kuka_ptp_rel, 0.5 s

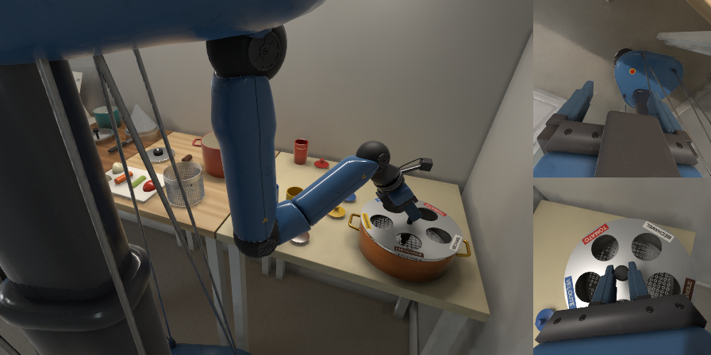R joints 58 -4 120 -15 -79 -158, 264 -625 130, 9 -64 -77, -99 -14 0, 23. L joints 12 -32 138 0 -106 -12, 231 247 63, 0 0 -100, 0 -100 0, 94. Torso joints 677. Base. Camera -378 -266 627, 85 4 -53, 5 -100 1

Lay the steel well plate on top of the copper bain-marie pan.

R: PTP_REL {A1 0.44, A2 -0.19, A3 -1.80, A4 0.61, A5 1.63, A6 0.22}
R: GRIP(42.6)
L: PTP_REL {A1 -0.21, A2 0.00, A3 0.04, A4 -0.04, A5 -0.03, A6 0.20}
